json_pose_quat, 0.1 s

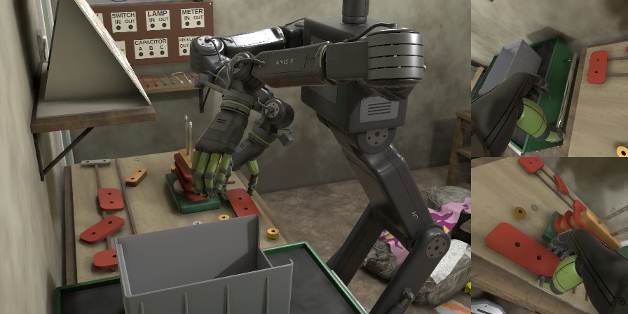R 354 74 31, 1 -2 -100, 100 0 1, 49, tips 15 18 124, 21 82 125, 4 82 125, -13 76 122, -28 87 109. L 472 291 185, -1 0 -100, -76 -64 1, 78, tips 15 0 124, 21 -93 125, 4 -93 125, -12 -94 121, -27 -94 107. Base. Camera 701 1181 630, -27 -88 -40, -95 30 -1
{"right": {"position": [0.354, 0.074, 0.031], "rotation": [0.009, 0.706, 0.708, -0.003], "gripper": 0.049, "thumb": [0.015, 0.018, 0.124], "index": [0.021, 0.082, 0.125], "middle": [0.004, 0.082, 0.125], "ring": [-0.013, 0.076, 0.122], "little": [-0.028, 0.087, 0.109]}, "left": {"position": [0.472, 0.291, 0.185], "rotation": [0.003, 0.907, -0.421, -0.002], "gripper": 0.078, "thumb": [0.015, 0.000, 0.124], "index": [0.021, -0.093, 0.125], "middle": [0.004, -0.093, 0.125], "ring": [-0.012, -0.094, 0.121], "little": [-0.027, -0.094, 0.107]}, "base": [0.000, 0.000, 0.000]}

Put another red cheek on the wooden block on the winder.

{"right": {"position": [0.354, 0.074, 0.035], "gripper": 0.035, "thumb": [0.019, 0.063, 0.107], "index": [0.020, 0.052, 0.118], "middle": [0.005, 0.064, 0.121], "ring": [-0.013, 0.075, 0.122]}, "left": {"gripper": 0.079, "index": [0.020, -0.093, 0.125], "little": [-0.027, -0.095, 0.107]}}
